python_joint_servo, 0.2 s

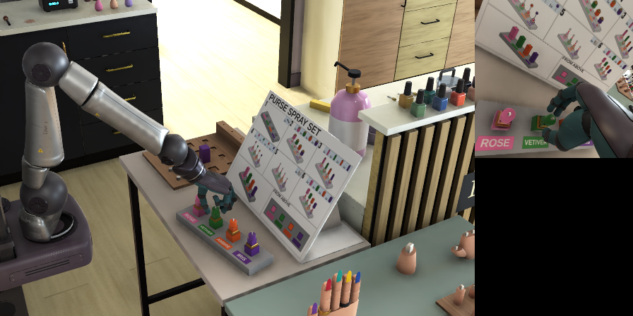R joints 27 10 2 120 29 17 -40, 470 -139 84, -1 0 -100, 99 -17 -1, 27, tips 15 26 124, 24 68 126, 6 68 125, -10 41 67, -21 39 60. Torso joints 557. Base. Camera -84 -1344 1033, 39 76 -51, 89 -45 1
arm.servo_j([0.464, 0.168, 0.042, 2.100, 0.510, 0.292, -0.700])
arm.gripper.move(0.027)
arm.move_thumb(0.015, 0.026, 0.124)
arm.move_index(0.024, 0.068, 0.126)
arm.move_middle(0.006, 0.068, 0.125)
arm.move_ring(-0.010, 0.041, 0.067)
arm.move_little(-0.021, 0.039, 0.060)
torso.move(0.557)
base.move(0.000, 0.000, 0.000)

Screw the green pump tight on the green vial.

arm.servo_j([0.696, 0.213, 0.208, 2.052, 0.773, 0.449, -1.241])
arm.move_ring(-0.010, 0.041, 0.066)
